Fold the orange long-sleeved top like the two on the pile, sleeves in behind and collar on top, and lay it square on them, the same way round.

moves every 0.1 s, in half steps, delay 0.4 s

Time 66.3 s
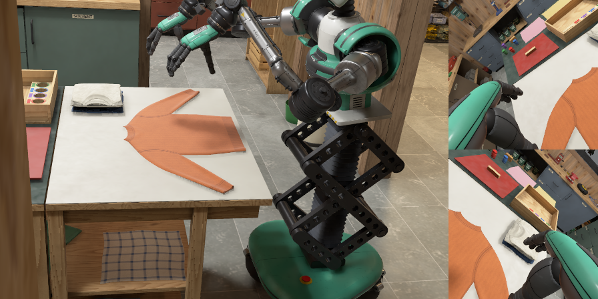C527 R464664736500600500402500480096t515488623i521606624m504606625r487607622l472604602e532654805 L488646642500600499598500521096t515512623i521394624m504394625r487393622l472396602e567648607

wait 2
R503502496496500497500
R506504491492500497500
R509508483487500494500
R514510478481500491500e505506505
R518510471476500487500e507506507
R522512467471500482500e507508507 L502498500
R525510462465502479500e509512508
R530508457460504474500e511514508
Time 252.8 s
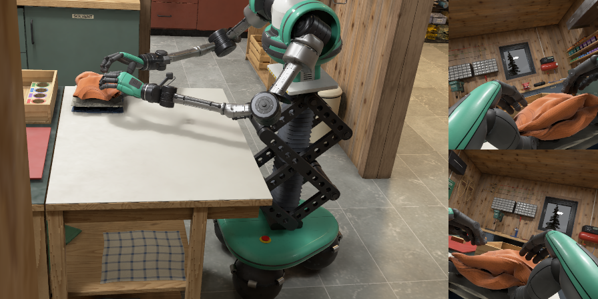C527 R413698757446554436437423489051t515511624i521577625m504577625r488578622l472580609e514688850 L418698728428554543563577510051t516489624i521423626m504423625r488423621l472421609e548690686

R510498510 L511498494t499498500
R516498515 L518496491
R519498518 L524496488t500498500
R520496522 L527494487t501498500
R522494524 L529494485
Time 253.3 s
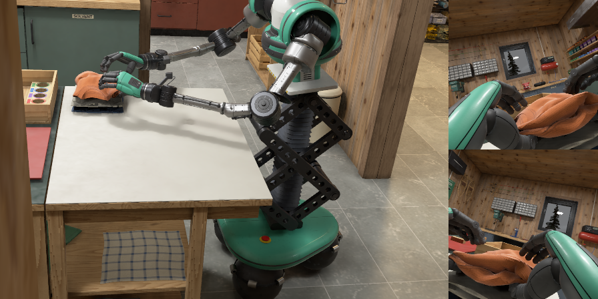C527 R413697757446554436437423489046t515516624i521577625m504577625r488578622l472580609e514688851 L418698728428554543563577510049t514487624i521423626m504423625r488423621l472421609e547689685

R524494525 L531494485t501499500
R524494523 L531496487
R521494520 L527494487
R515494517 L521492487
R512496514 L516494491
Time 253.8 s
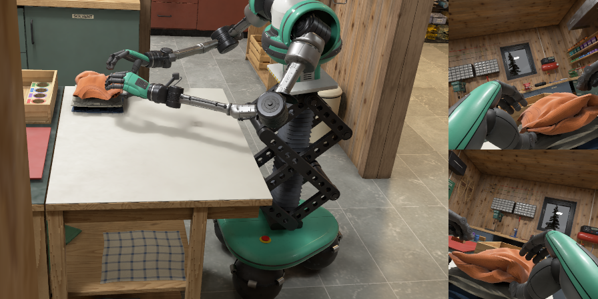C527 R419696763446554436437423489046t515516624i521577625m504577625r488578622l472580609e517687857 L424697724427554543563577510047t514484624i521423626m504423625r488423621l472421609e552687678

R508496510 L511496494
hold
hold
hold
hold
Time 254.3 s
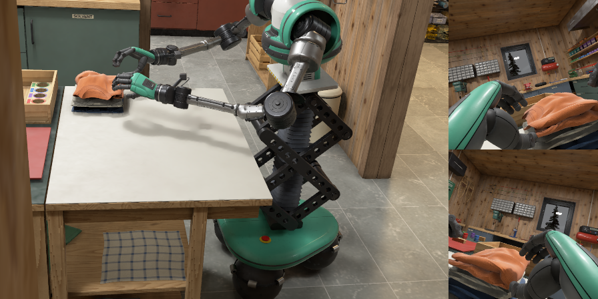C527 R423695767446554436437423489046t515516624i521577625m504577625r488578622l472580609e520685864 L430696721428554543563577510046t514484624i521423626m504423625r488423621l472421609e557684672

hold
hold
L500498500
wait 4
Re490486508
Re481474515
R500500502e474466518
Re475462516
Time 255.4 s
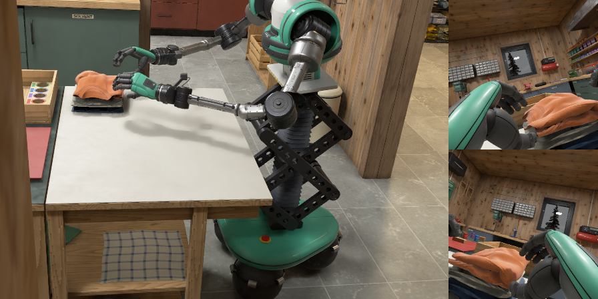C527 R423695768446554436437423489046t515516624i521577625m504577625r488578622l472580609e520685865 L430696721428554543563577510046t514484624i521423626m504423625r488423621l472421609e558684671

R500498502e477462514
R497486506502494502500e486472512 L501498492
R496478509503488507500e498486512 L501498486
R494470509504484509500 L500496480500502500500
R492470509505484507500 L500498480
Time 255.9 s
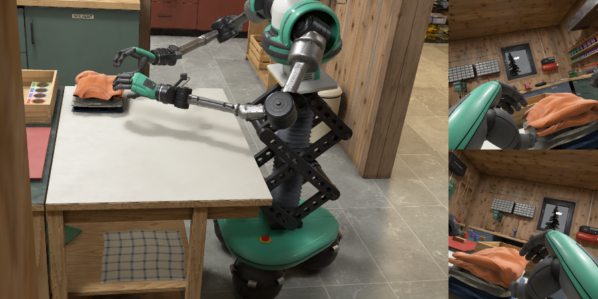C527 R423695767446554435437423489046t515516624i521577625m504577625r488578622l472580609e516679868 L430696721428554543563577510046t514484624i521423626m504423625r488423621l472421609e558684671

R489470506507484505500 L498498477500502500500
R487468504508486503500 L498496475500504500500
R486470501510486502500e503520484 L496498475
R484474501512486500500e503528474 L495500473500502500500
R482478497513486496500e487506479 L493498472500502500500
